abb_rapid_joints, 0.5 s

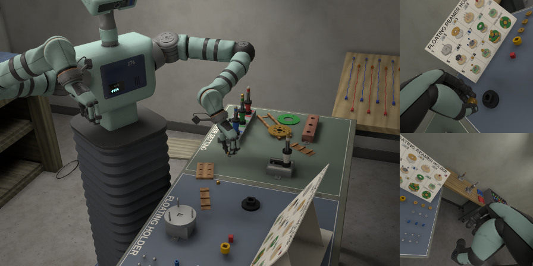R joints 83 90 -49 106 120 -100 70, 457 -334 1392, 0 0 -100, 100 0 0, 14, tips 14 21 91, 14 58 92, 5 36 62. L joints 75 57 -84 117 69 -88 120, 468 157 1098, 0 0 -100, -99 -13 0, 6, tips 12 -30 104, 21 -49 106, 5 -48 105. Torso joints 427. Base. Camera 1476 -793 1952, -68 55 -49, 64 76 -3
T_ROB_R: MoveAbsJ [82.6,89.5,-49.3,106.1,119.5,-100.1,69.9], vmax, fine, tool0;
T_ROB_R: g_MoveTo 14.0;
T_ROB_R: Set_thumb [14.2,20.7,90.8];
T_ROB_R: Set_index [14.3,58.1,92.0];
T_ROB_R: Set_middle [5.2,36.4,62.0];
T_ROB_L: MoveAbsJ [75.2,56.9,-84.5,116.6,69.2,-87.7,119.6], vmax, fine, tool0;
T_ROB_L: g_MoveTo 6.0;
T_ROB_L: Set_thumb [12.3,-30.0,104.3];
T_ROB_L: Set_index [21.0,-48.8,105.6];
T_ROB_L: Set_middle [5.4,-48.4,104.8];
Set_torso [427.2];
Set_base [0.0,0.0,0.0];

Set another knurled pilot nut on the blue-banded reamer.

T_ROB_R: MoveAbsJ [83.0,89.2,-49.4,106.2,119.5,-100.4,70.4], vmax, fine, tool0;
T_ROB_R: g_MoveTo 14.5;
T_ROB_R: Set_thumb [14.3,19.9,90.6];
T_ROB_R: Set_index [14.3,58.2,91.9];
T_ROB_R: Set_middle [5.2,36.4,62.1];
T_ROB_L: MoveAbsJ [75.0,57.2,-84.5,116.6,69.0,-87.4,119.3], vmax, fine, tool0;
T_ROB_L: g_MoveTo 0.0;
T_ROB_L: Set_thumb [14.4,-40.9,100.6];
T_ROB_L: Set_index [18.6,-42.2,103.6];
T_ROB_L: Set_middle [5.2,-44.6,103.0];
Set_base [-3.9,15.4,8.3];
